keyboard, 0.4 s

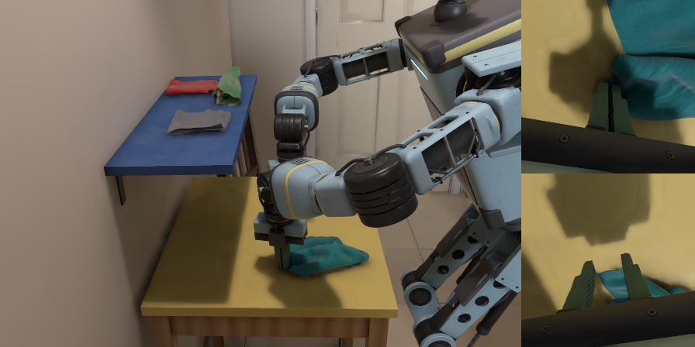R 49 652 1142, -2 99 -16, 100 3 7, 33. L 20 701 967, 3 100 3, 96 -2 -29, 3. Base. Camera 715, -2 44 90, 100 5 0

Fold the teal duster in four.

L> d4 s2 x3
